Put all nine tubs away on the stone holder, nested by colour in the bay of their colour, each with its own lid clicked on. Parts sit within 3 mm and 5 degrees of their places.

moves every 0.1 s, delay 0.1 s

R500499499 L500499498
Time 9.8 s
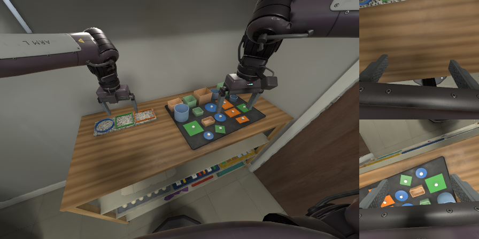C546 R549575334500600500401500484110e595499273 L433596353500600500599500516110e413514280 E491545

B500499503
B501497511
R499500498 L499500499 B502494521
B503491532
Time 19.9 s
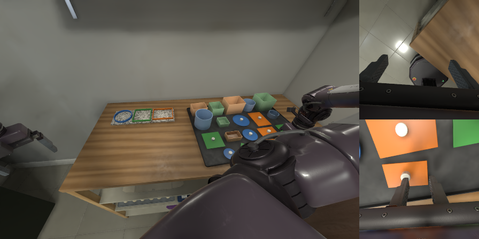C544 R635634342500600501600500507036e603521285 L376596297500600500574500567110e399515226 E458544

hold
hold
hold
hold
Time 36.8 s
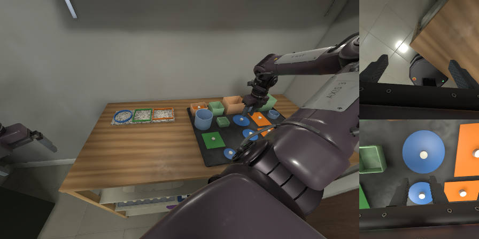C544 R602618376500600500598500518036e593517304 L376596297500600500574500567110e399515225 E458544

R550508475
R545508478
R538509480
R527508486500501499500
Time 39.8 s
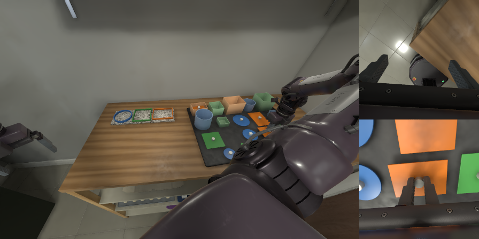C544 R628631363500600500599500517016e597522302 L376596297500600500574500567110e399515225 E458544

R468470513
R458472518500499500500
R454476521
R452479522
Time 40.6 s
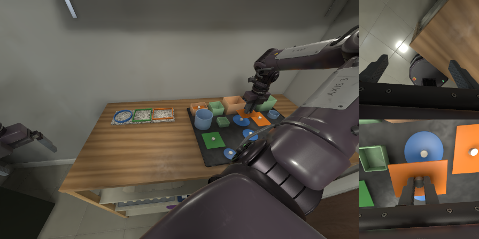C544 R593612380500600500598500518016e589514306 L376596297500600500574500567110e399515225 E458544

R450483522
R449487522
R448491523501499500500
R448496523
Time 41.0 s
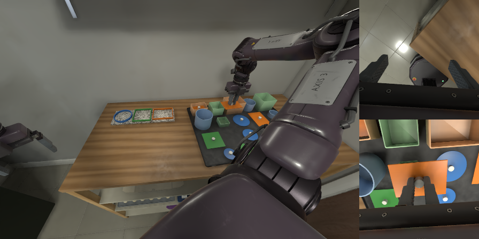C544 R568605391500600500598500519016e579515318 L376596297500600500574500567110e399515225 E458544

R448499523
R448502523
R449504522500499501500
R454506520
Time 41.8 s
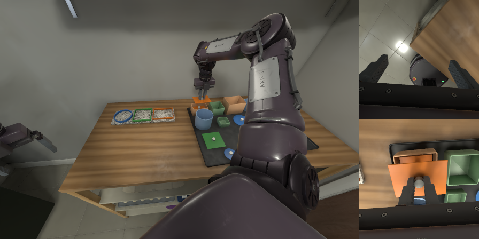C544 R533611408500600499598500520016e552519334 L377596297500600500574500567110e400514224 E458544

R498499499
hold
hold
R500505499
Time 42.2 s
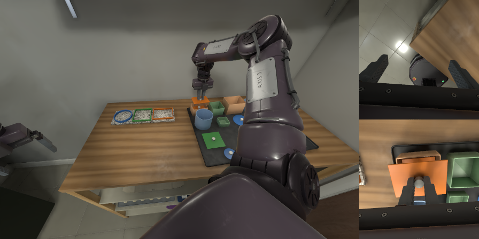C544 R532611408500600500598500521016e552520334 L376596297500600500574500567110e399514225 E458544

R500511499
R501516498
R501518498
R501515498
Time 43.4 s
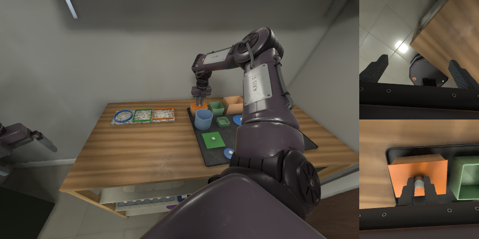C544 R531623409500600501598500521016e552525338 L376596297500600500574500567110e399515226 E458544

R501512498
hold
hold
R501501498
R501487498
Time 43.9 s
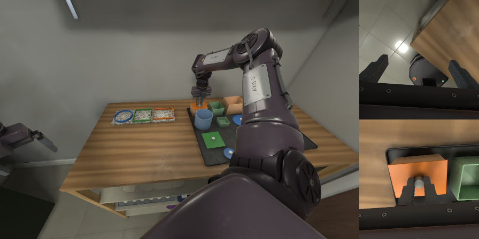C544 R531623410500600501598500521016e551526338 L376596298500600500574500567110e400515227 E458544

R503467498
R507449498
R518444497
R529450499500501500500
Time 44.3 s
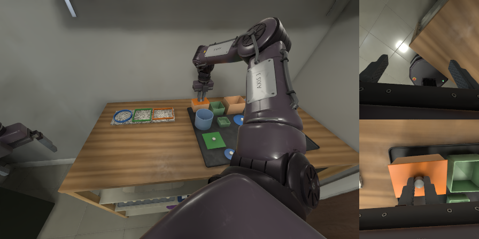C545 R534608408500600500598500521016e552517332 L377596297500600500574500567110e400514224 E458544

R542464503
R552475506500501500500
R556483506
R557487504500501500500
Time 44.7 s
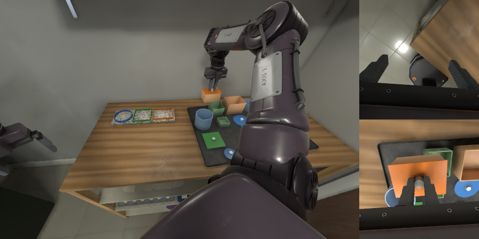C544 R551595410499600500598501520016e554514331 L376596297500600500574500567110e400514225 E458544

R558493503
R557499503501501499500
R552504503e506526513
R544507503500501499500e505528513
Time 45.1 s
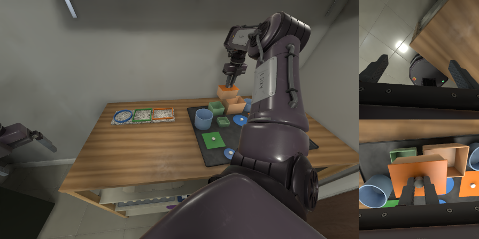C544 R578592413499600500598501518016e558521334 L376596297500600500574500567110e399514225 E458544

R531508502
R519507500
R508503498501501500500
hold
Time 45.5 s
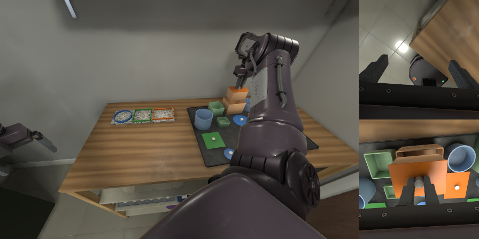C545 R591596415500600500598500517016e560527335 L376596297500600500574500567110e399515224 E458544

hold
hold
hold
hold
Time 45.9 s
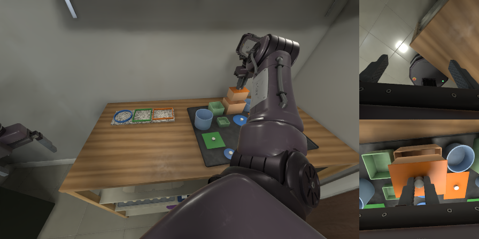C544 R591596415500600500599500517016e560527335 L376596297500600500574500567110e399515224 E458544

hold
R499498496
hold
hold
hold
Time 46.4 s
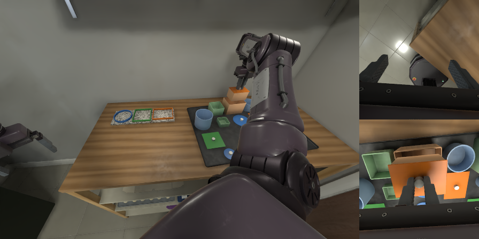C544 R590596415500600500599500517016e560527335 L376596297500600500574500567110e399515225 E458544

R499508498
R499519499500499500500
R500531498
R500539498
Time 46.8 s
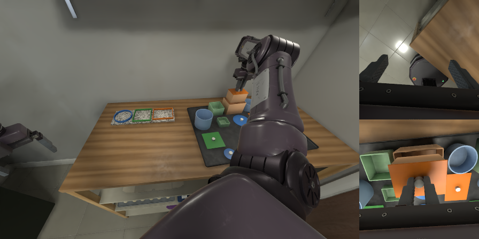C544 R590601415500600500598500517016e561529336 L376596297500600500574500567110e399515225 E458544

R500538497
R500531498
R499520498
R499511497
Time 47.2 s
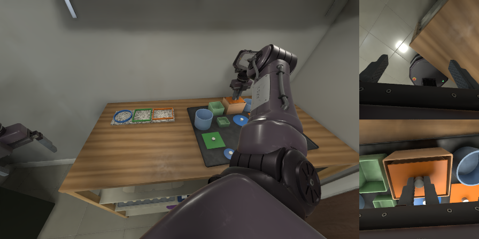C545 R590617415500600500598500518016e564534336 L376596297500600500574500567110e399515224 E458544

R499503497
hold
hold
hold
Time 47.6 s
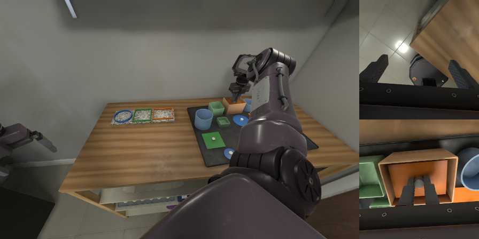C544 R590621415500600500598500518016e565536337 L376596297500600500574500567110e399515224 E458544

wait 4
R500498498
R500499498
R500500498
R500501497
R500500497
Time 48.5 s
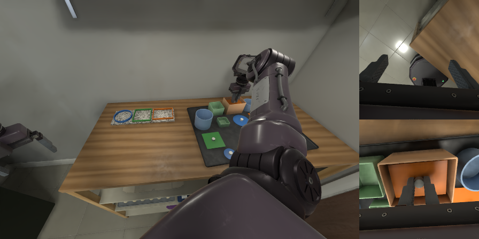C544 R590621415500600500598500518016e565536337 L376596297500600500574500567110e399515224 E458544

R500499498500500500510
hold
R499499497
hold
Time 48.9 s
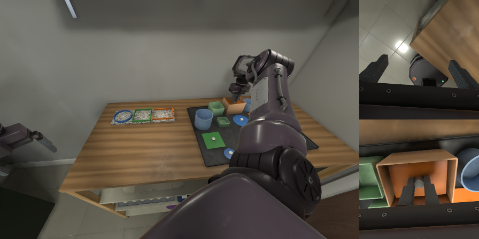C544 R591622415500600500598500517016e564537337 L376596297500600500574500567110e399515225 E458544

hold
hold
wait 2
R500487498
R501475497500502500510
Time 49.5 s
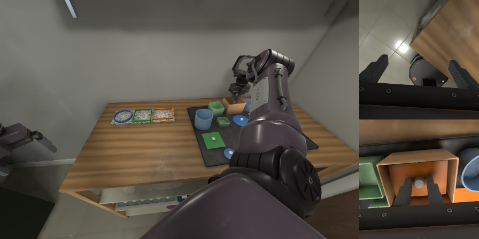C544 R590621415500600500598500517026e564536337 L376596297500600500574500567110e399515225 E458544

R507470493501509500500
R514471488500518500500e501495498
R521479483500525500500e505500498
R524489482500529500500
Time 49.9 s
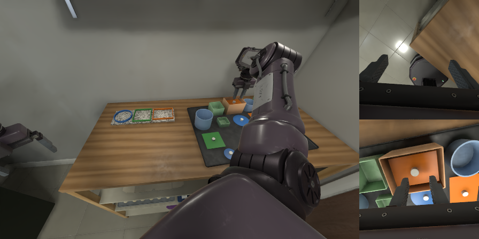C544 R594611413500600500600500503036e565532335 L376596297500600500574500567110e399515225 E458544

R525495481500530500500
R526496481500530500500
R526497480500531500500
R525499480500531499500
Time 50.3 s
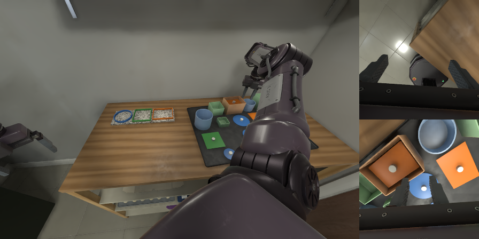C544 R606608405499600501589501454036e572533332 L376596297500600500574500567110e399515225 E458544

R525502481499531500500
R525507481499530500500
R526517481500530499500
R525525481500530500500
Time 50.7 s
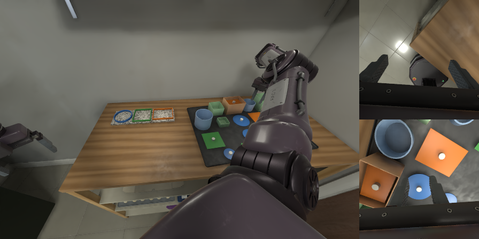C544 R618610398500600500558500419036e578538331 L376597297500600500574500567110e399515225 E458544

R522527482500527500500
R519525485500523500500
R513520489500517500500
R508515492500510499500
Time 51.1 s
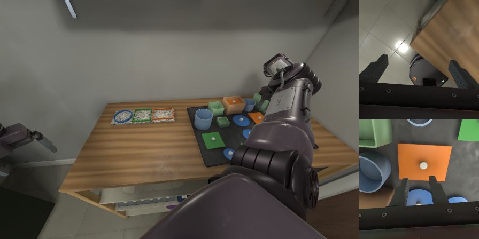C544 R627622392499600500523500403036e582546329 L376596297500600500574500567110e399515225 E458544

R503507495501505499500
hold
hold
hold
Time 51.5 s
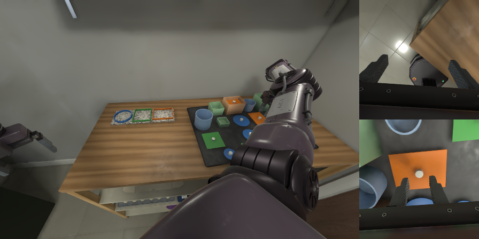C544 R629625391500600500516500401036e584547328 L376597297500600500574500567110e399515225 E458544

R499505498
R499512497
R499518497
R499520498
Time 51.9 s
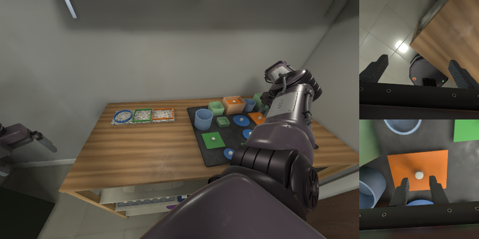C544 R629628391500600500516500401036e584547328 L376597297500600500574500567110e399515225 E458544

R499516497
R499509497
R499502498500500500500
hold
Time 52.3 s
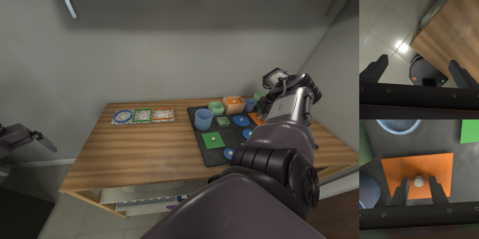C544 R628636391500600500516500401036e585550327 L376596297500600500574500567110e399515225 E458544

hold
R499499498500500500464
hold
hold
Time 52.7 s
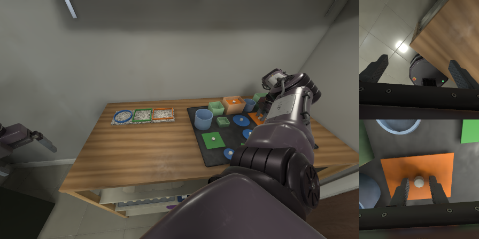C544 R628636391500600499516499401036e585550328 L376596297500600500574500567110e399515225 E458544

hold
hold
hold
hold
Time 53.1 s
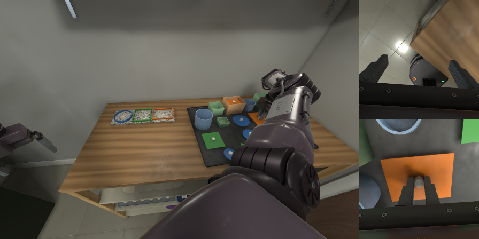C544 R628636391500600499516499401016e585550328 L376596297500600500574500567110e399515225 E458544

hold
R499487497
R499473497
R499458497
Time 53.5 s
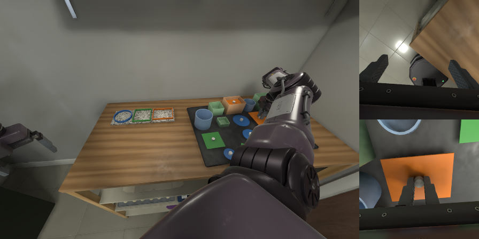C544 R628632391500600500516500401016e584549327 L376596297500600500574500567110e399515225 E458544

R499449497500499500500
R494446501500494500500
R487451504500487500500e485476505
R480466509500478500500e488474501
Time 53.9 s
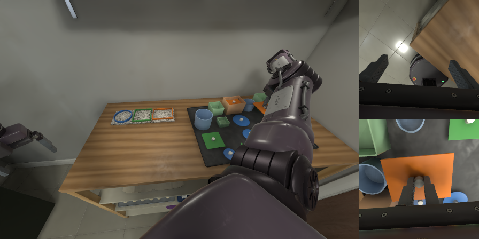C544 R626609392500600500526500403016e579539330 L376596297500600500574500567110e399515225 E458544

R476481512500472500500e490478500
R474489513500469500500
R473492515500468500500
R473493515500468500500
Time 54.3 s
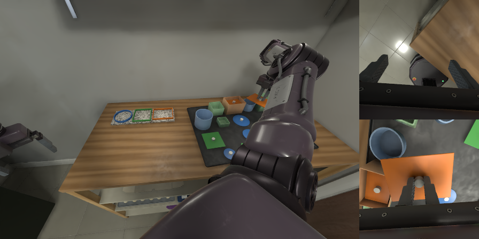C544 R617603398500600500561499421016e576532330 L376596297500600500574500567110e399515225 E458544

R473494515501469501500
R472495515501469501500
R473496514501469500500
R473497515500469500500
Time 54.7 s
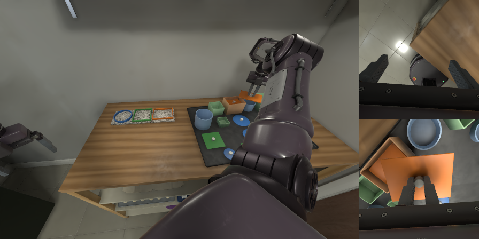C544 R605602406500600500591500459016e570527331 L376596297500600500574500567110e399515225 E458544

R473498515500469500500
R476501513501472500500
R480503511501476501500
R485504507500482501500
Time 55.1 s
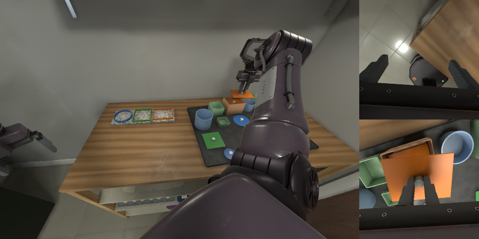C544 R593602413500600500600500506016e563526333 L376596297500600500574500567110e399515225 E458544

R490505504500489500500
R495503501501495500500
hold
hold
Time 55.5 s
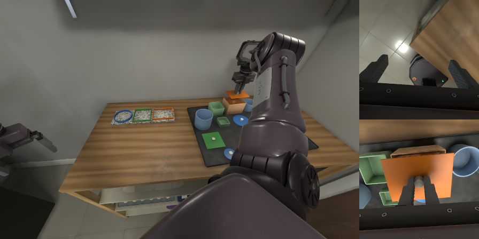C544 R590604415500600500599500517016e562526334 L376596297500600500574500567110e399515224 E458544

R500504498500500500500
R500511498
R500517498
R500519498
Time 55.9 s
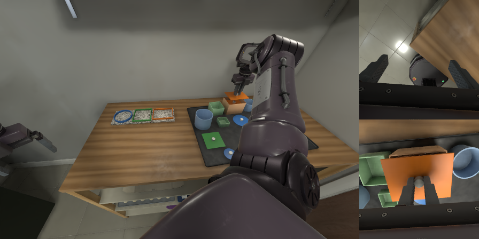C544 R590609415500600500599500517016e563528335 L376596297500600500574500567110e399515225 E458544

R501514498
R500508497
R500505497
R499505498
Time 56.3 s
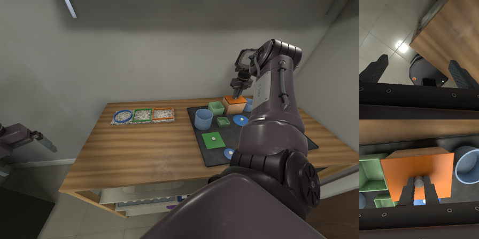C544 R590614415500600500599500517016e564530335 L376596297500600500574500567110e399515224 E458544

R499506498
R500508498
R500511498
R500514498
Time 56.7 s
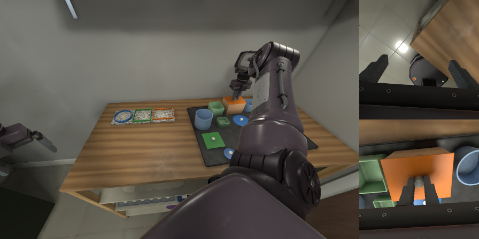C544 R591616416500600501599499517016e564532337 L376596297500600500574500567110e399515226 E458544

R500514498
hold
hold
hold
R500503498
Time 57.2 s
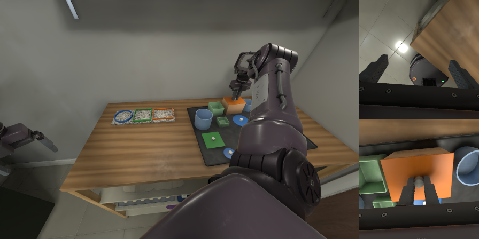C544 R591616417501600501599499517016e564533338 L376597298500600500574500567110e400515227 E458544

R500490498
R498469498
R495449496501501500500e491483497
R486443492501504500500e487479496
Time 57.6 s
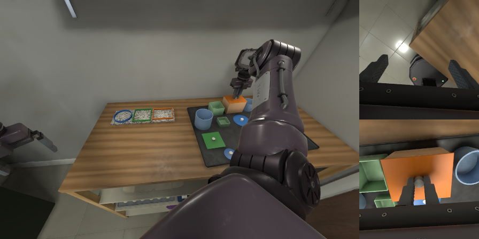C545 R590608415500600499599500517016e562527333 L376596297500600499574501567110e399514224 E458544

R475448491500507500500
R461461491500512500500
R450476490500516500500
R445485489500518500500
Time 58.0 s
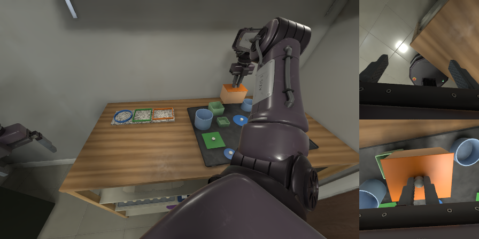C544 R577590413500600500600500503016e556515330 L376596297500600500574500567110e399515225 E458544

R445488489500518500500
R450493488500516500500
R457497489500514501500
R469502492500510501500
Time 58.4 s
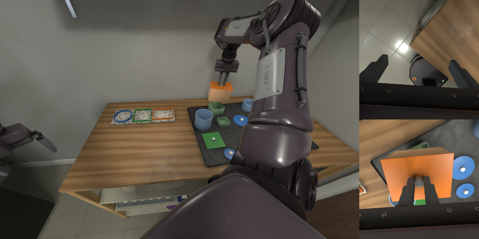C544 R557587409501600500598499480016e554510328 L376596297500600500574500567110e399515224 E458544

R482505495500506500500
R492504497500503500500
hold
hold
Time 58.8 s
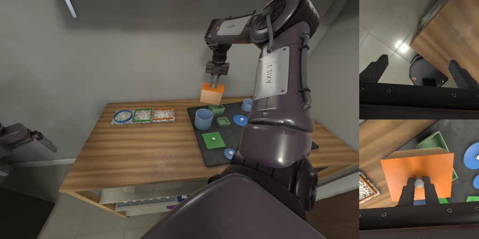C545 R547589407500600500595500469016e553510327 L376596297500600500574500567110e399514224 E458544

R500497497
hold
hold
hold
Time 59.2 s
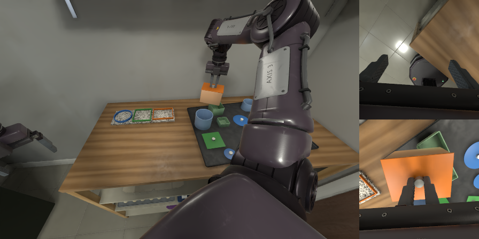C544 R547589407500600500595500469016e553510328 L376596297500600500574500567110e399514224 E458544

B500500503
B499501514
B497502529
B495504545
B494505557
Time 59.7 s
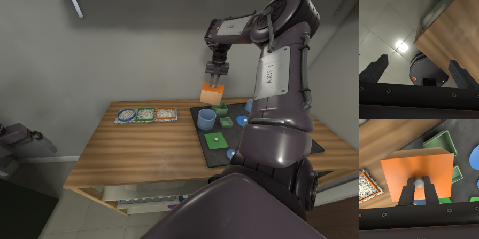C545 R547589407500600500595500469016e553510327 L376596297500600499574501567110e399514224 E458544

B493505565
B492505568
B492505567
B493504562
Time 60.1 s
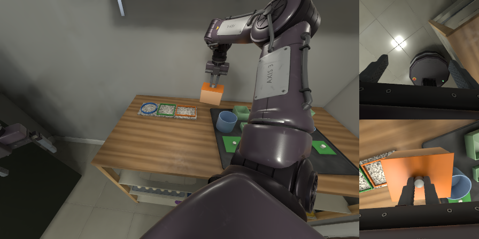C544 R547588407500600500595500469016e551510328 L376596297500600500574500567110e400514221 E458544

B495504553
B496503540
B498502525
B499501510
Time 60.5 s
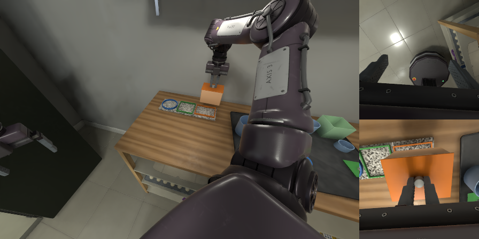C544 R548589407500600500595500469016e554510328 L377596297500600500574500567110e400515225 E458544

hold
hold
hold
hold
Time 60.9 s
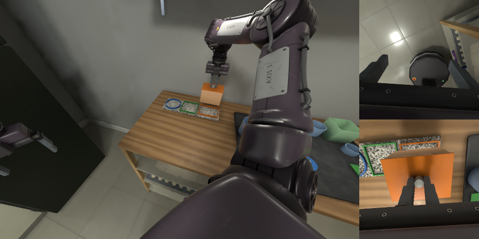C545 R547589407500600500595500469016e553510327 L376596297500600500574500567110e399514224 E458544

hold
hold
hold
hold
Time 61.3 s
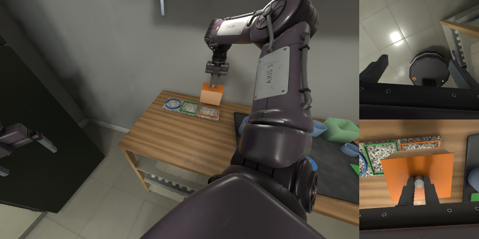C544 R547589407500600500595500469016e554510328 L376596297500600500574500567110e399515225 E458544

R501504498
R502511498
R502521498
R502527498
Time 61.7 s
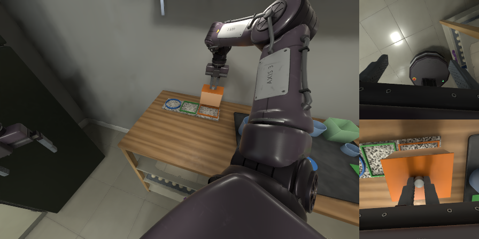C544 R548594407500600500595500469016e556512329 L376596297500600500574500567110e399515225 E458544

R502524498500501500500
R501515498
R500506497
R500500497
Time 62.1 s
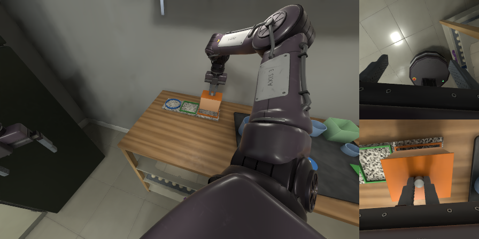C545 R548603407500600500595500468016e558516330 L376596297500600500574500567110e399515224 E458544

hold
hold
hold
R501504498
R500510498
